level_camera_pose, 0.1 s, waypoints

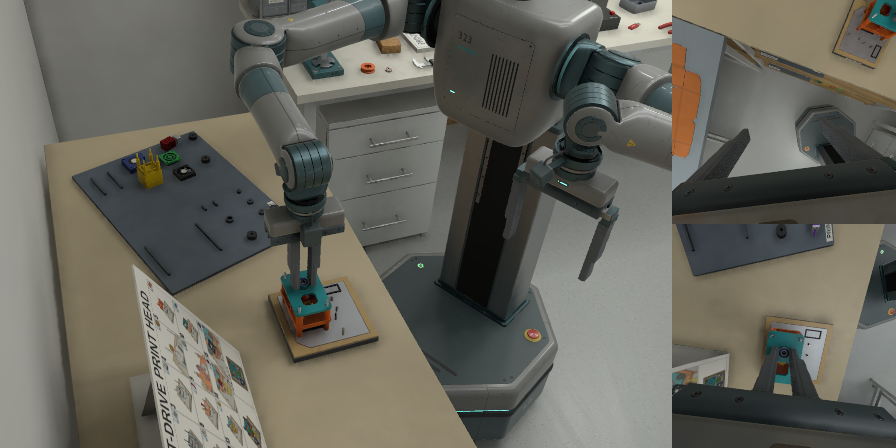R -20 942 925, 0 100 1, 94 0 33, 20. L 375 792 859, 0 100 0, -74 0 67, 128. Base. Camera 1043, 3 66 75, 100 -4 0
R495736481500600501594500533020 L594698465500600500426500567128 B500500500

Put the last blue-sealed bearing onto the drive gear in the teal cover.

R495737481500600501594500534000
